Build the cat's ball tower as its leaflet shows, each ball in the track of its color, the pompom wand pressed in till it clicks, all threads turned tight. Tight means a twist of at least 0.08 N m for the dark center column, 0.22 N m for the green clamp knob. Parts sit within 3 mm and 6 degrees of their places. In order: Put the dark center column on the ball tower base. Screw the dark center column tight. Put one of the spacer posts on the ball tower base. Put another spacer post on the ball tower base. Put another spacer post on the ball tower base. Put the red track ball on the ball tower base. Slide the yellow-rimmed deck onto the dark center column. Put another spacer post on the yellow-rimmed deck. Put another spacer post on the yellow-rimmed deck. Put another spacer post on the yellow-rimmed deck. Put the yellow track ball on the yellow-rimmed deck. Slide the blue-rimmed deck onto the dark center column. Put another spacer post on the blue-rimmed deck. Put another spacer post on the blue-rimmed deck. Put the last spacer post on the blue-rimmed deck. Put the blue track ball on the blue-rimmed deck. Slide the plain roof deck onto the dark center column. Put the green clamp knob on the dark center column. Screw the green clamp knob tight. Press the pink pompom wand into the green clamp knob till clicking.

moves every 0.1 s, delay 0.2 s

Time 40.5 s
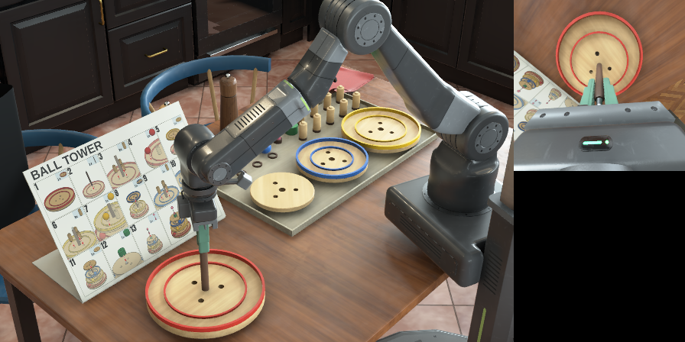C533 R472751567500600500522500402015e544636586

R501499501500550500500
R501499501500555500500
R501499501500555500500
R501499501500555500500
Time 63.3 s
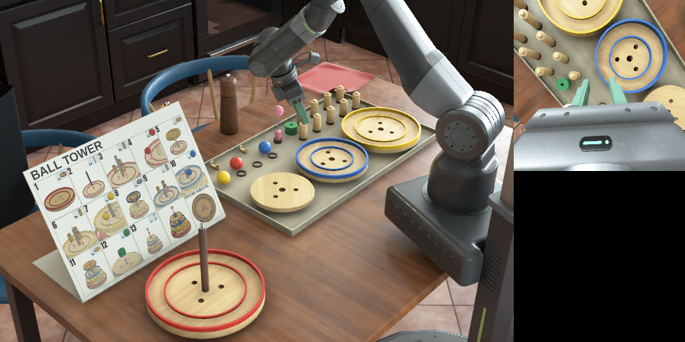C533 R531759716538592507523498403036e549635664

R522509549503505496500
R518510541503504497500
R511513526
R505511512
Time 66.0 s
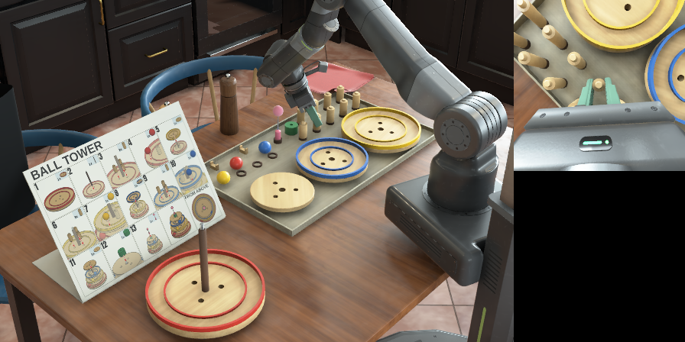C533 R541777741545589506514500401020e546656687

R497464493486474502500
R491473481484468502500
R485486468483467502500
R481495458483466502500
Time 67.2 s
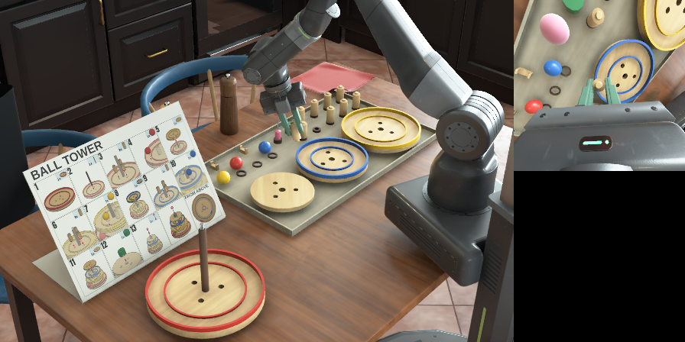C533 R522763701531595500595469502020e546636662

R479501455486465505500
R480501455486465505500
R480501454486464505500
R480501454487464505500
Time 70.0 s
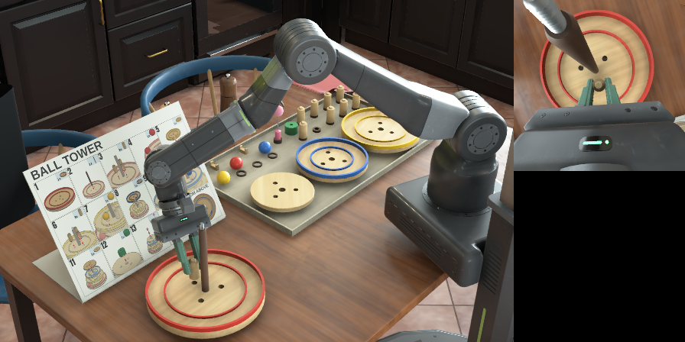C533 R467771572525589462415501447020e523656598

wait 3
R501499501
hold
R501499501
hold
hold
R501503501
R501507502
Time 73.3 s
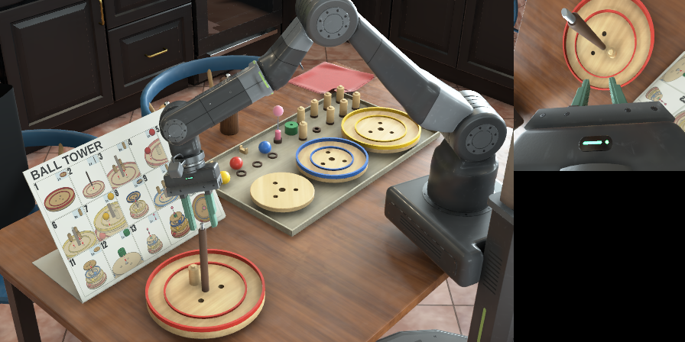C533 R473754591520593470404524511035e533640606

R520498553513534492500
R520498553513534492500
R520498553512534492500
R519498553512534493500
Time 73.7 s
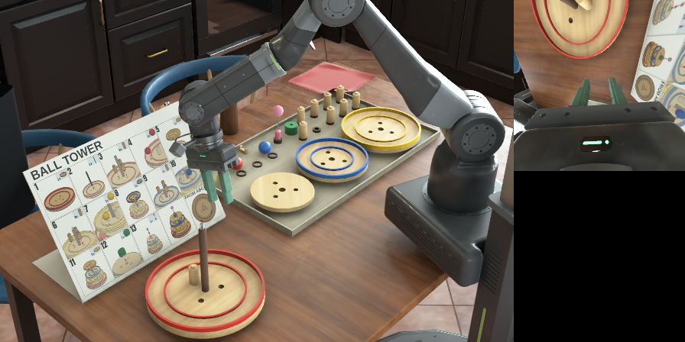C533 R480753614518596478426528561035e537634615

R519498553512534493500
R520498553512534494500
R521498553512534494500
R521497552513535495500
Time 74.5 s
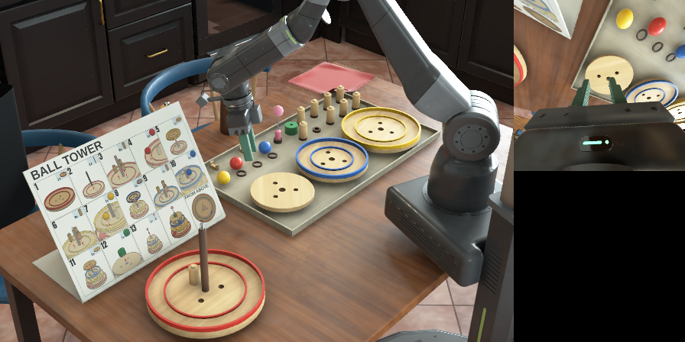C533 R496752660520598492522503598035e544629635

R520498552513535496500
R520498552513534497500
R521497552513534498500
R521497552514534498500
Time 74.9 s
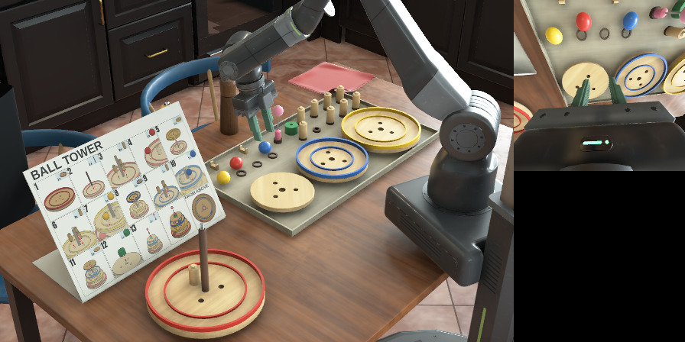C533 R504751683523597499567485573035e546629645

R521497552514534498500
R520497552514534499500
R521498552515533499500
R521497552515533499500
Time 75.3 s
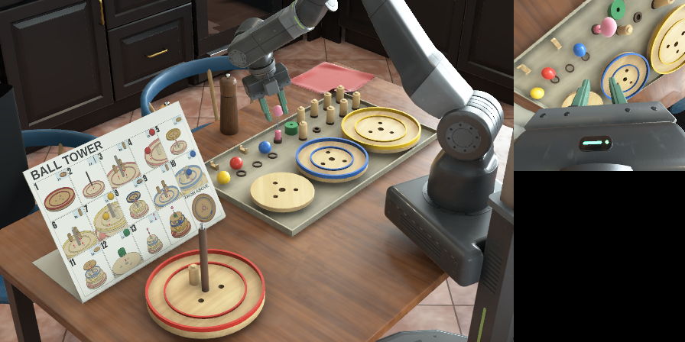C533 R512750706527596505592472526035e548632656

R521497552515533500500
R521497552515533500500
R521497551515533500500
R521500549516533501500
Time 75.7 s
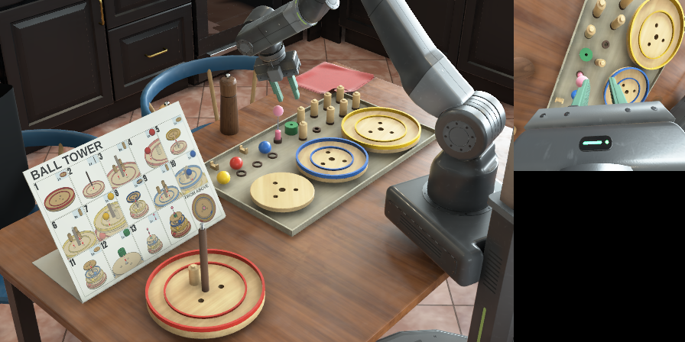C533 R521750728532594511592472473035e549636667

R519505546517533501500
R515517536517533501500
R509533520517532501500
R504538507514526501500
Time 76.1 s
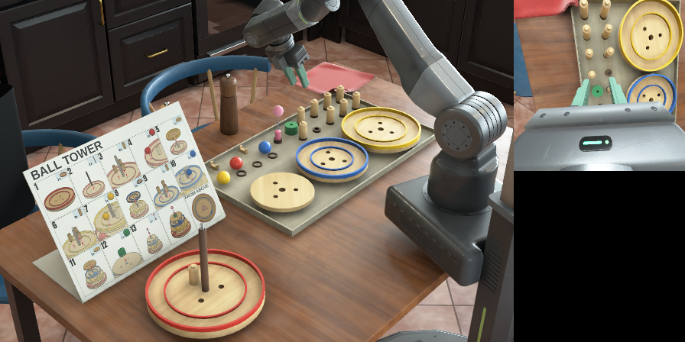C533 R528751749538591515566485427035e551643678

R501532501509515501500
R501519499504506500500
R501508498
hold
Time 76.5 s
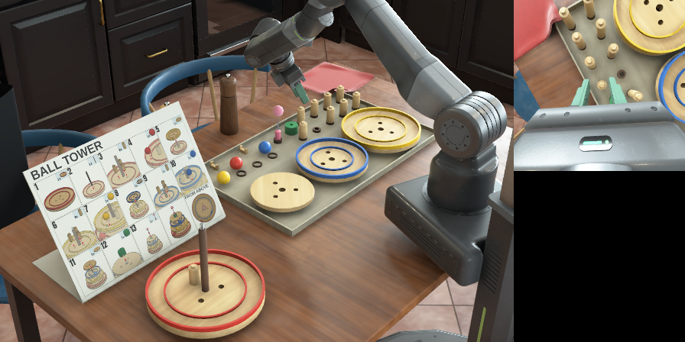C533 R530766753542589518540499408035e546653685

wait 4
R501499499
hold
hold
R501508498
R501517497
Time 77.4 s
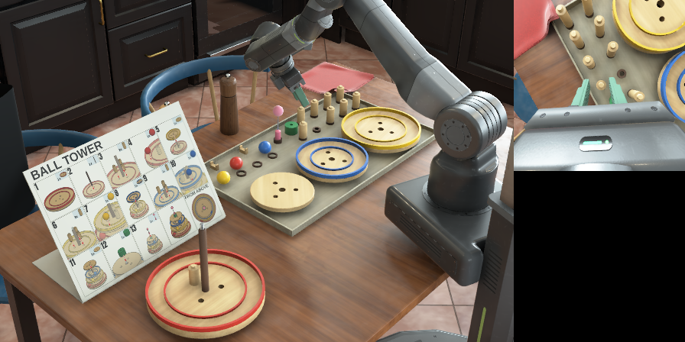C533 R530767753542589518540500408035e546654685

R500521497
R500519498501500501500
R501515499
R501510500
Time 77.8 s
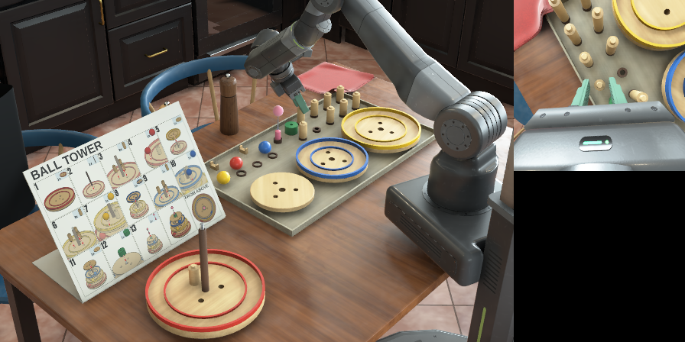C533 R530773752542589518540500408035e544658686

R501505500
hold
hold
R501499499500500500464
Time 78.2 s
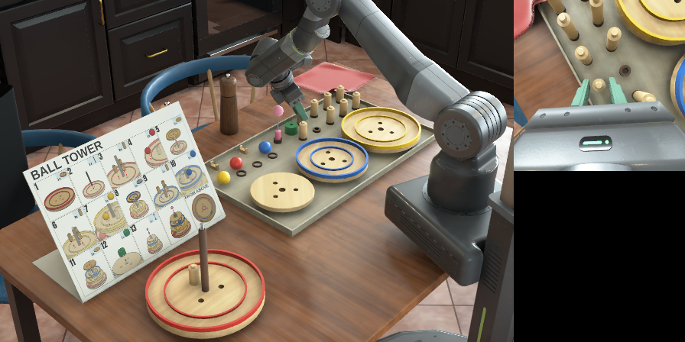C533 R530778752542589518540500408035e543661687

hold
hold
R501499500
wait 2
R501497499
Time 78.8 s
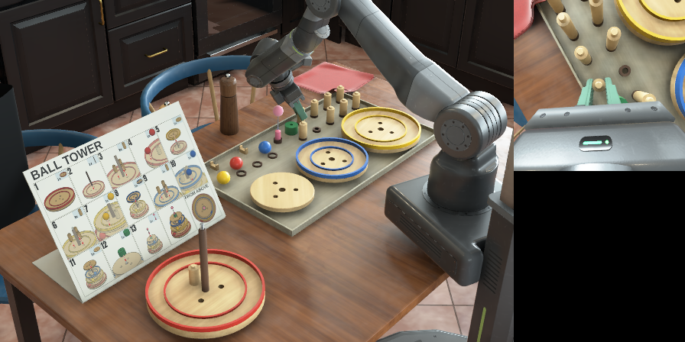C533 R530778752542589518540500408021e543661687

R501488499
R501477500500499500500
R501463499500498500500
R500453497500496500500
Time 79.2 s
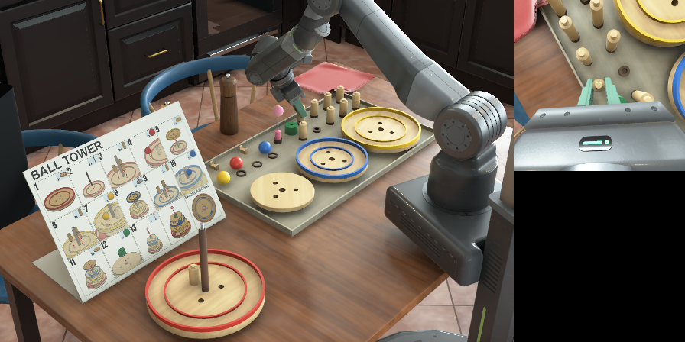C533 R530775752542589518540501408021e543660687

R496452486500495500500
R492458473500495500500
R488470461500495500500
R486481453499495500500
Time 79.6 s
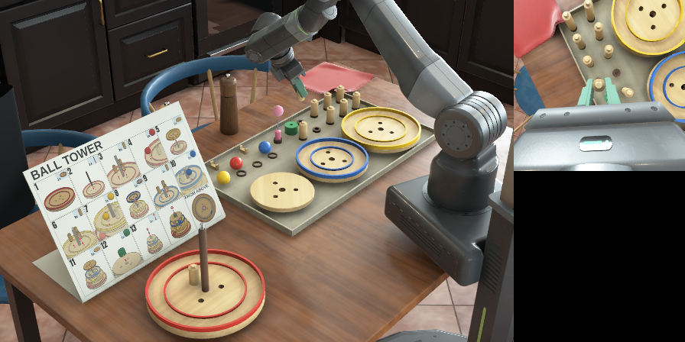C533 R529756748540589521545501411021e548647680

R485486449499495499500
R485486449500495500500
R485487449500495500500
R485487449499496500500
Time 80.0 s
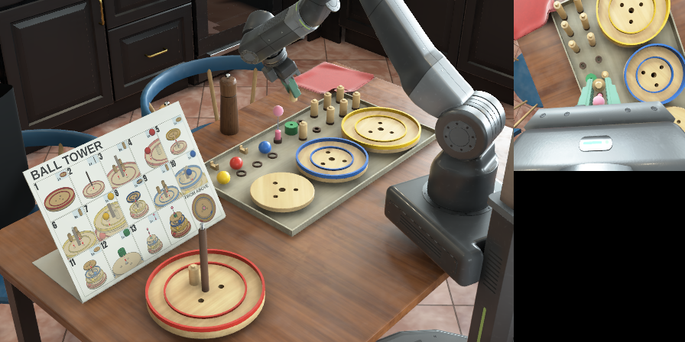C533 R522748728539589524552500415021e549636666

R484487449499496500500
R485486449500495500500
R485486449500495500500
R485486449499496500500
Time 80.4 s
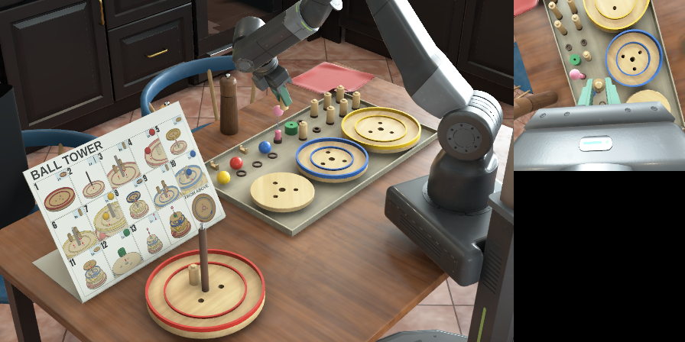C533 R516742706537589527558500419021e549629652

R485487449499496500500
R485487450499495501500
R485487449500495500500
R485486449500495500500
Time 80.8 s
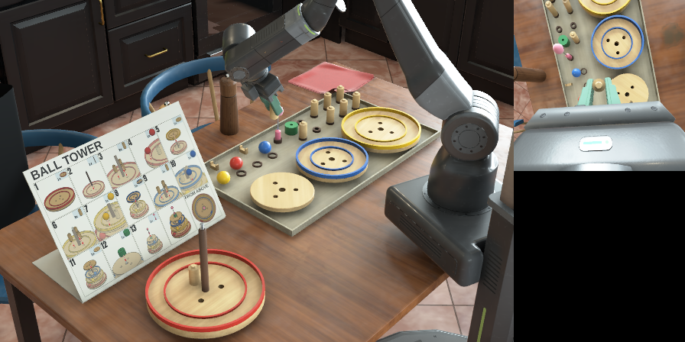C533 R509737684535589529564500423021e551624638

R485487449499496500500
R485487450499496500500
R485486450500495500500
R484486449500495500500
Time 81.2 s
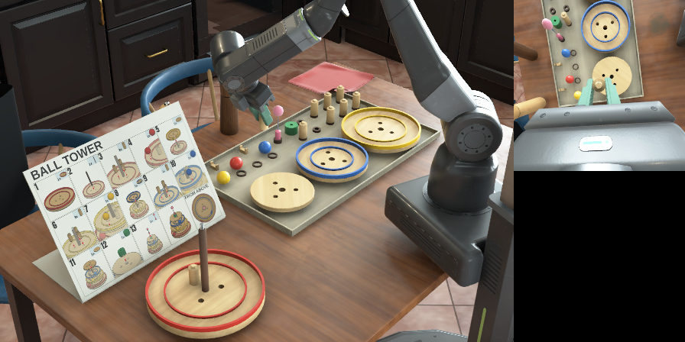C533 R503731662533589532569500428021e553621626

R485487450499496500500
R485487450499495500500
R485487450499495500500
R484487450500495500500
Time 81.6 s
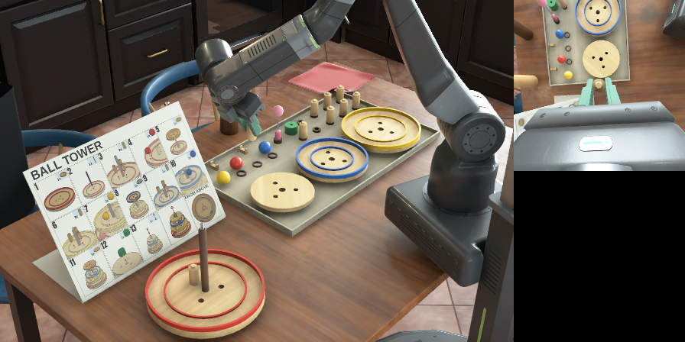C533 R496725640530589534574500433021e554621615

R484487450500496500500
R485487450500496500500
R485487450499495500500
R484487450499495500500
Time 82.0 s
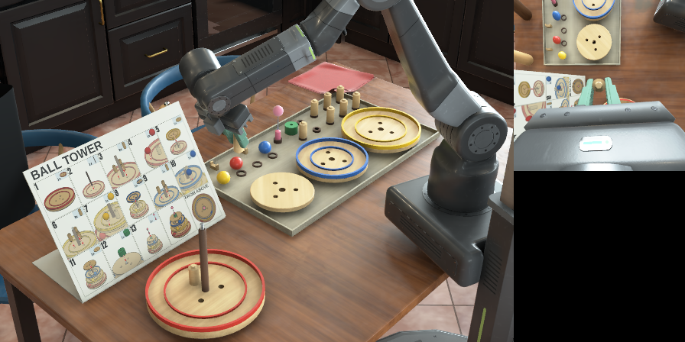C533 R489720617528589536579500439021e553622605

R484487450500495501500
R485488450500495500500
R485487450499495500500
R485488450499495500500
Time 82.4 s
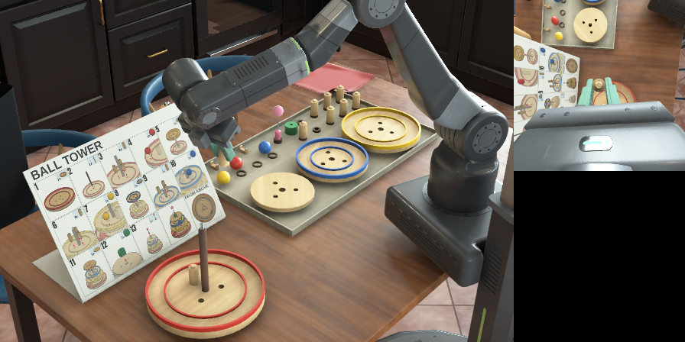C533 R482714595525589539584501445021e551626595

R485492450500495500500
R484500451500494500500
R486517457500494500500
R489533467500493500500
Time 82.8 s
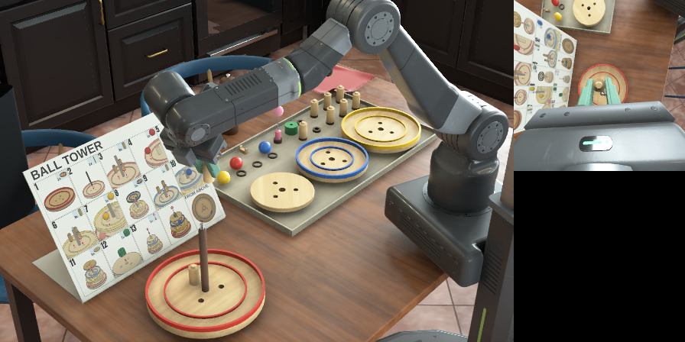C533 R476710573522589540587500452021e547634584

R493545480499493500500
R497551491499494501500
R499554499499495501500
R500554501500495500500
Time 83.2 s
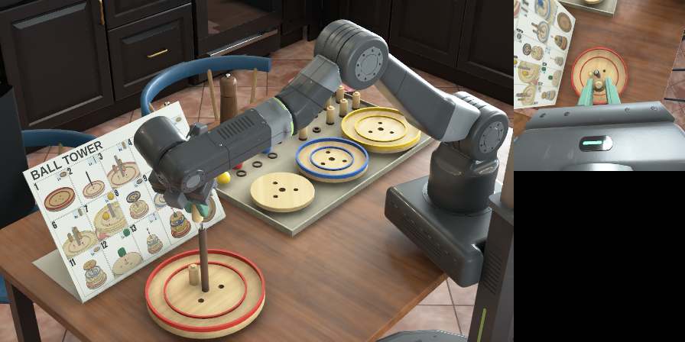C533 R471726560518589542592500461021e542646573

R500554501500495500500
R500554501499495501500
R500554502499495501500
R500551502500496500500
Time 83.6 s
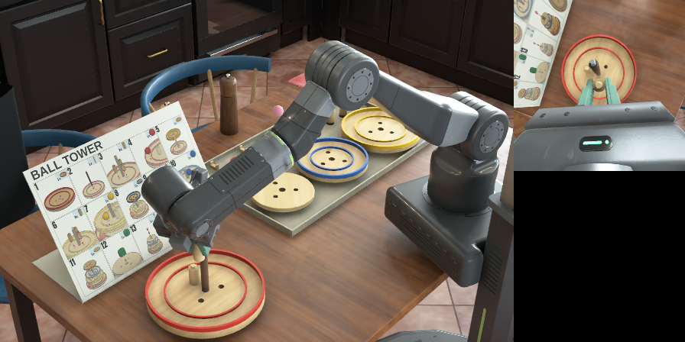C533 R471749560515589543595500467021e538654569

R500540501500497500500
R500526500
R501512501
R501503501
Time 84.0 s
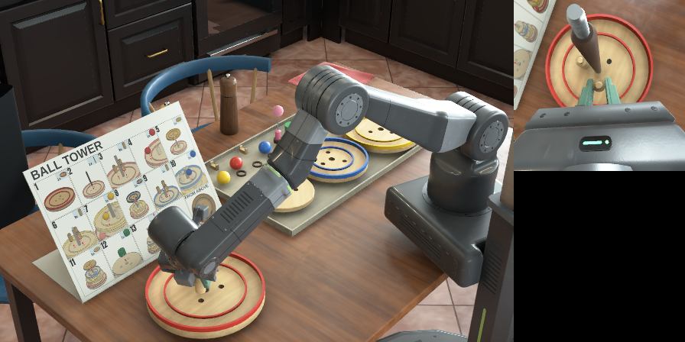C533 R471769560513589544596500472021e534664565

hold
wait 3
R500499502
hold
R500500502
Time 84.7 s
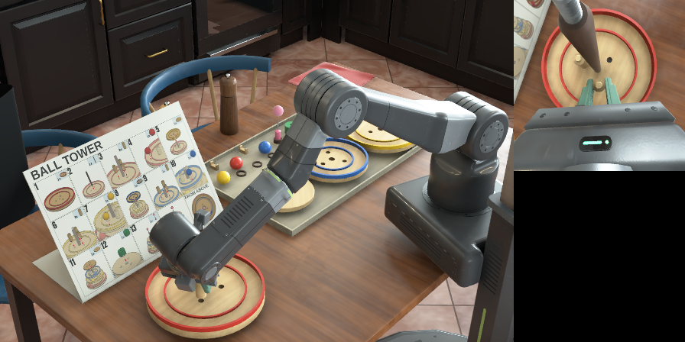C533 R471771560513589544596500472021e533666565

hold
hold
hold
R501503501
R501508500499500501500
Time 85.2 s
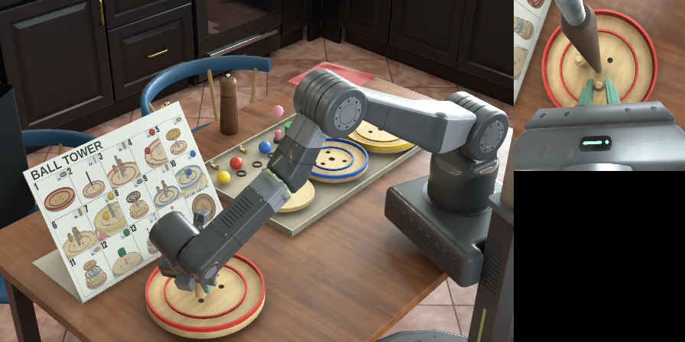C533 R471771560513589544596500472021e533666565

R501509500
R501507501
R501504501
hold
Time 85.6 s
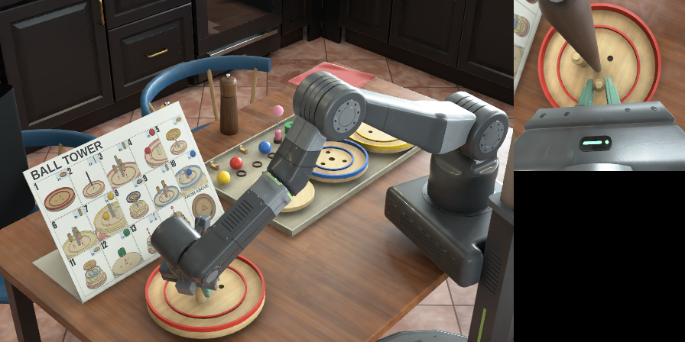C533 R471774560512589543596501472021e533667565

hold
R500501501500500500510
hold
hold
R500500501
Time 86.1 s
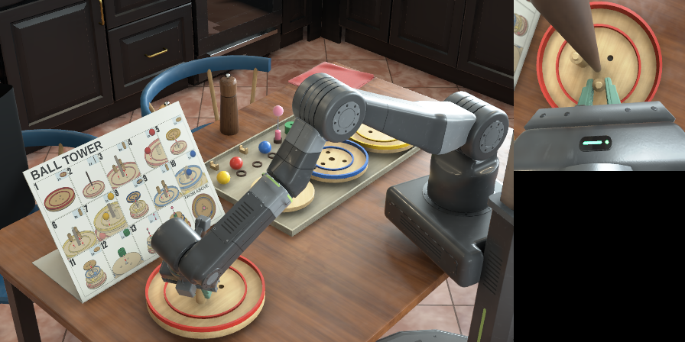C533 R471775560512589544596501472021e533668565

R501491501
R501478501
R501465500498498498505
R501457500494494494500
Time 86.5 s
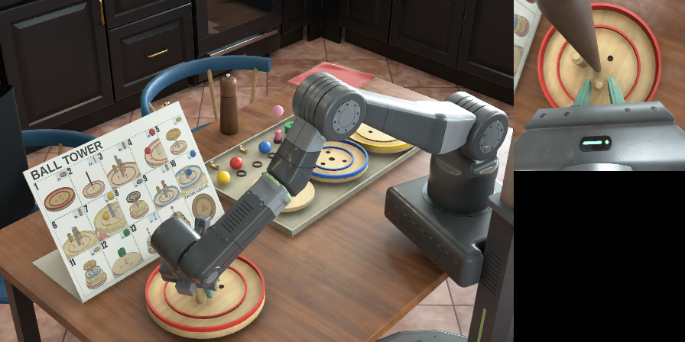C533 R471773560512589543596501472031e533667565

R501452500491492492500
R502448500490490491500
R503447501489489492500
R504450504487488493500
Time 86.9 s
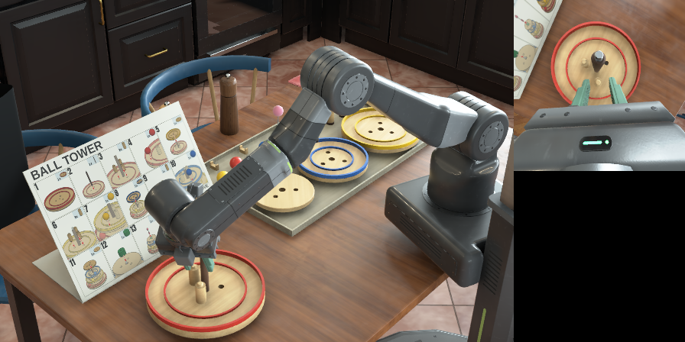C533 R471754560516592536598490482036e536657569

R506458511487488493500
R508466520487488494500
R511476528487488496500
R515486537487488498500
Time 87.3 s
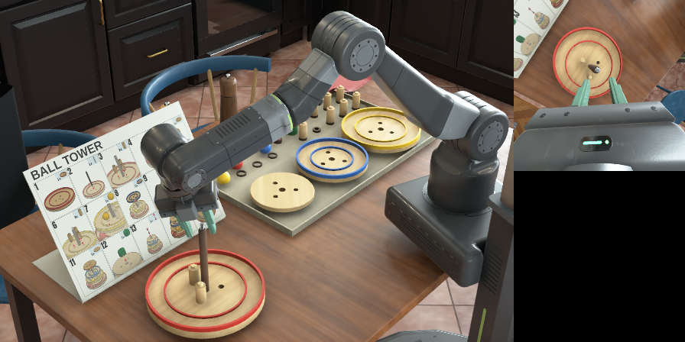C533 R473735562521595522598478503036e541644578

R518496544487488499500
R519502548488488500500
R519505549489488501500
R519506549489489502500
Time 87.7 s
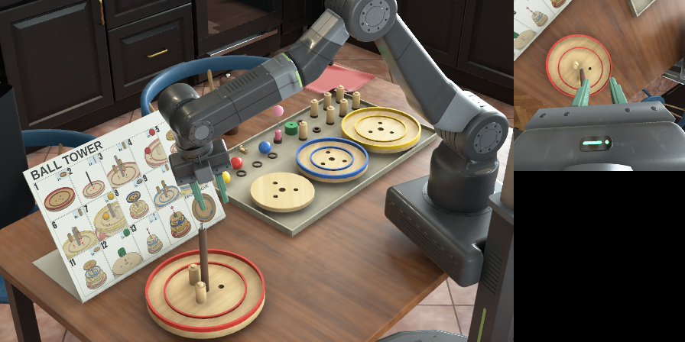C533 R479730579521598507594478525036e547631591

R519506550490489504500
R519505550490489505500
R519505549491489506500
R518506550492489506500
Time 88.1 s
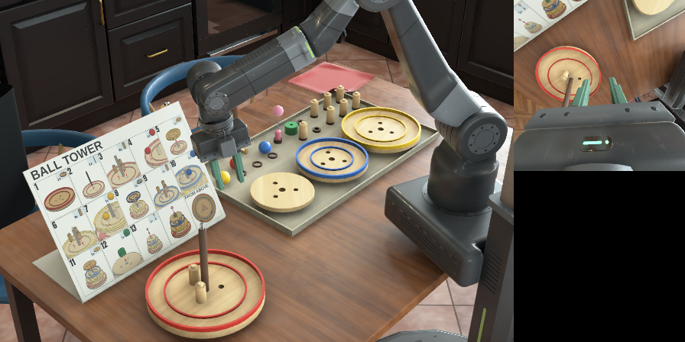C533 R487733600517598495589487543036e553623605

R518506550493489507500
R518506550494489508500
R519505550495489509500
R519506550496490509500
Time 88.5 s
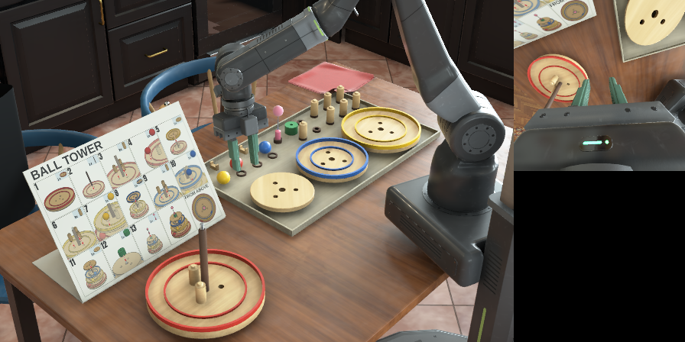C533 R494736622509598484581502558036e558618618

R518506550497490509500
R518506550498490510500
R518505550499490510500
R519505550500490510500
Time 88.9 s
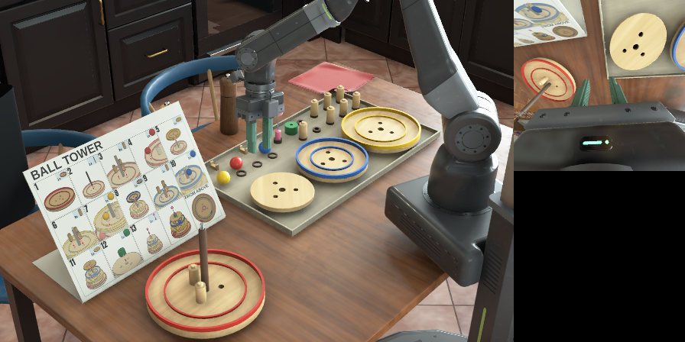C533 R501738643498598478570517569036e563615629

R518506551502491510500
R518506551503491511500
R518505551503491511500
R518505551504491510500
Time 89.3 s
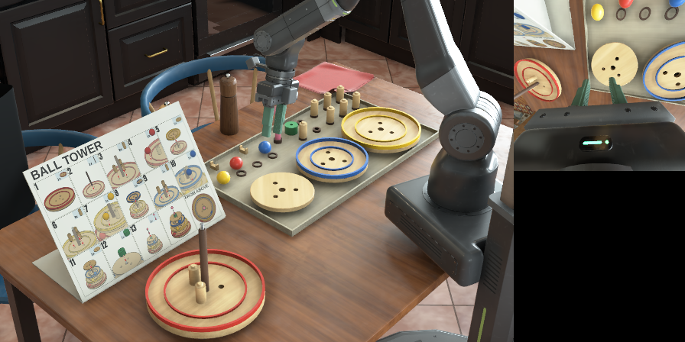C533 R508741665486596477556527578036e566615640

R518506551506491509500
R518506551507492509500
R519505552507492509500
R519505552508492509500
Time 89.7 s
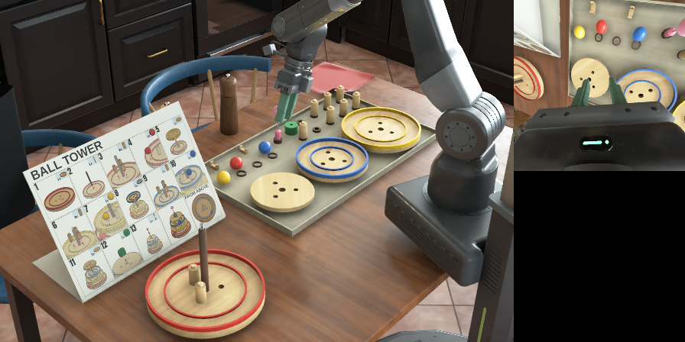C533 R515744688474595480541529586036e569616652

R518506552509493508500
R518506551510493507500
R518507551511493506500
R518511550512493506500
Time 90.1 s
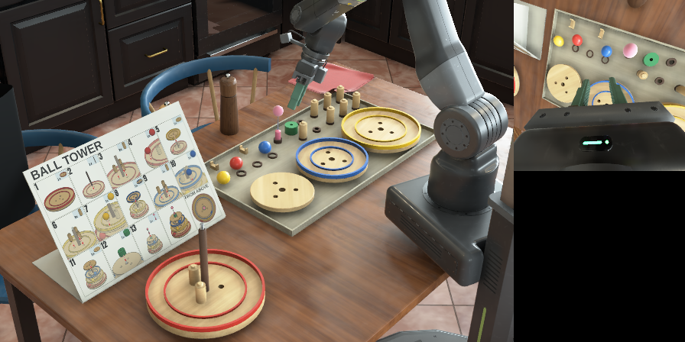C533 R522746710464592487527524593036e573620664

R515522540513493505500
R508537524514494504500
R503541509511495503500
R501533502507497501500
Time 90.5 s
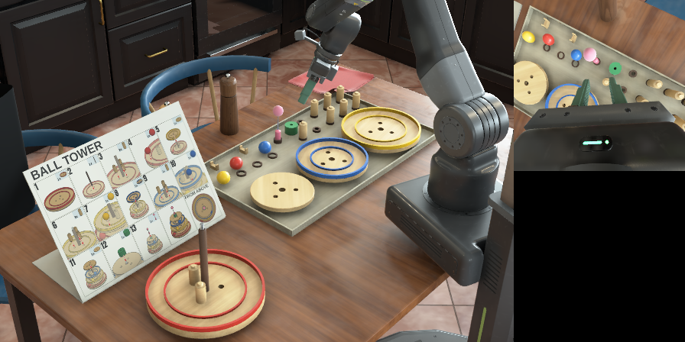C533 R529754730457590499515509598036e575625676

R501519499
R500508498
hold
hold
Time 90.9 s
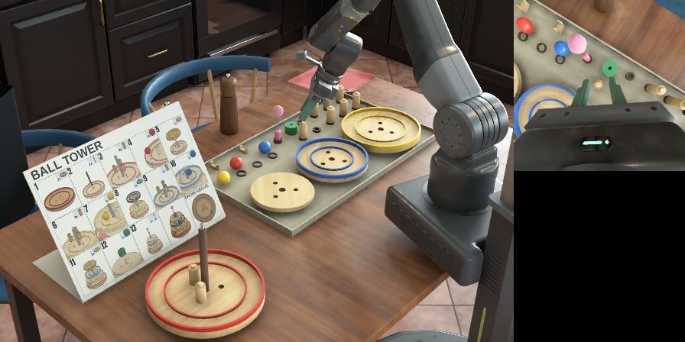C533 R529766731455589505512500599036e571632684

hold
hold
hold
R500499498
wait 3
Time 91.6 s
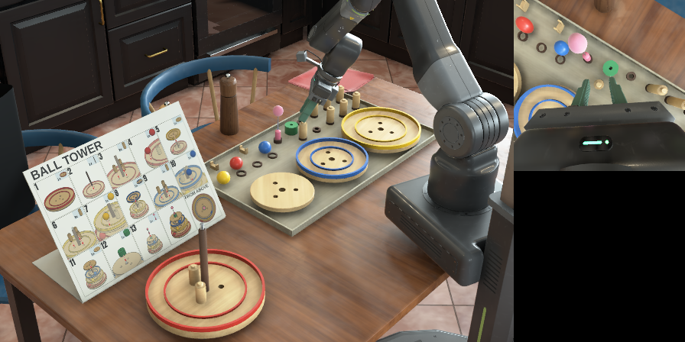C533 R529767731455589505512500599036e571632684

R501508498
R501517498
R500521498
R500519498
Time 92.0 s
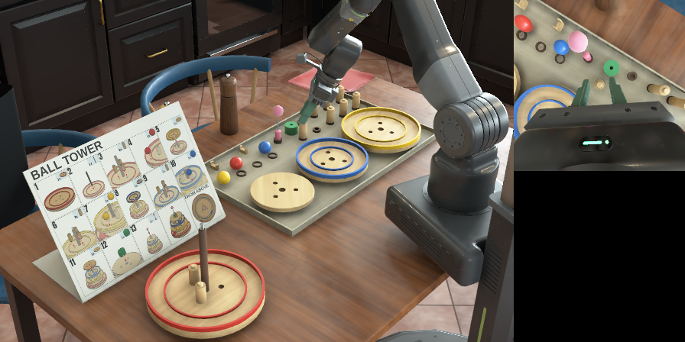C533 R529769730455589505512500599036e570633684

R501515499
R501510500
R501505499
R500501499
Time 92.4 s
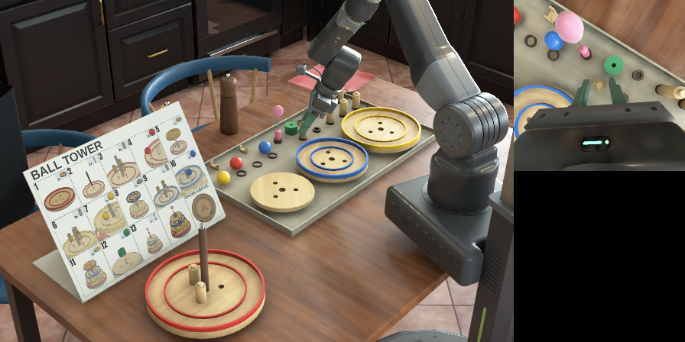C533 R529777730455589505512500599036e568638689

hold
R500499499500500501464
hold
hold
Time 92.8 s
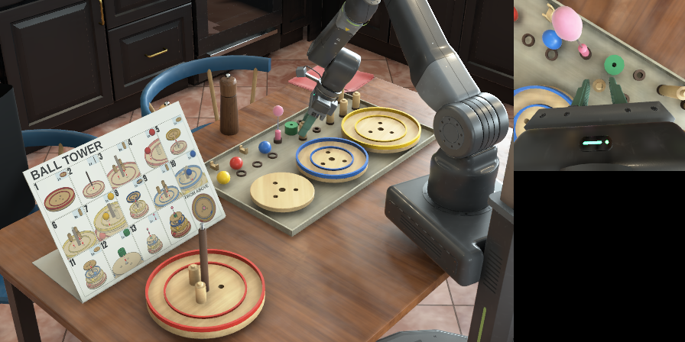C533 R529778730455589505512500599036e567640689

hold
R501497500
R501489499500499500500
R500480496500498500500
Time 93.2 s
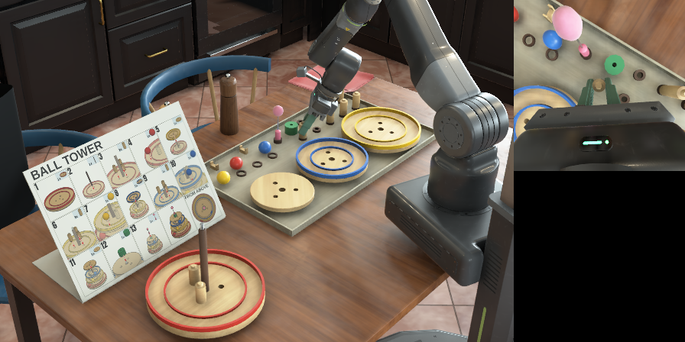C533 R529777730455589505512501599020e568640690

R495478484501495500500
R490481469501491500500
R486488456500490500500
R484494450499490500500
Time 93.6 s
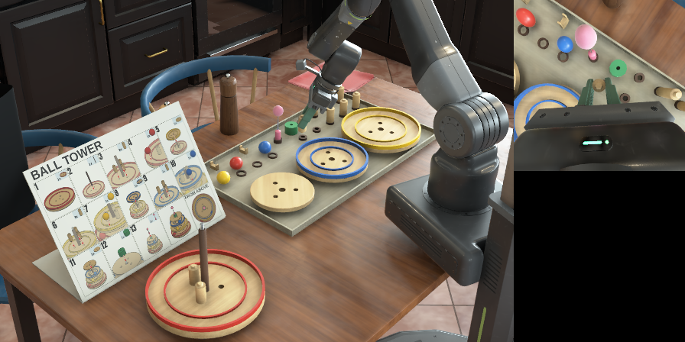C533 R527770726454589503506500600020e569635685

R483497448499489500500
R484497448500489500500
R484496447500489500500
R484496447500489500500
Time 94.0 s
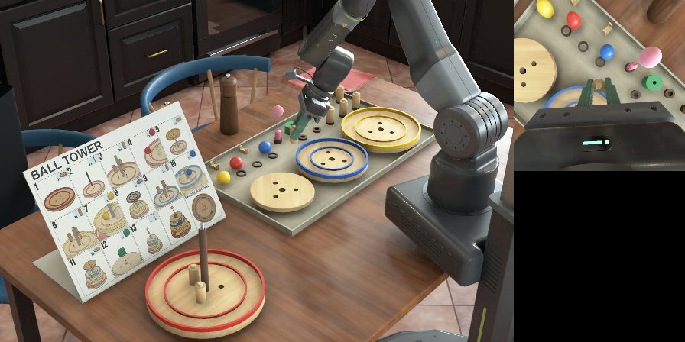C533 R520768705455589496491500600020e565629675

R483497448500490500500
R484497448499490500500
R484496447499489500500
R484496448500489501500
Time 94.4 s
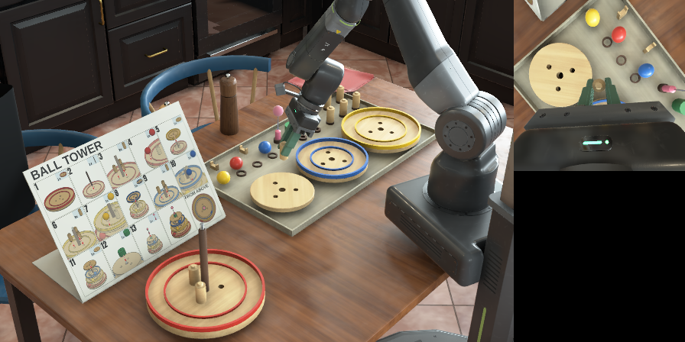C533 R514766682456589489476500597020e560626663

R484497448500489501500
R485497448499490500500
R485496448499490500500
R484496448500489500500
